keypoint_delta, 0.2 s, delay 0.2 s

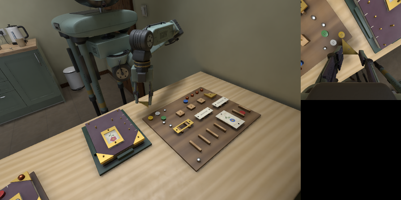R -68 383 544, -9 99 -11, -100 -9 3, 45. Base. Camera 1324, -6 58 81, 100 10 0

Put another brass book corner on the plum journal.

R376499481508498551531507490 B500500500
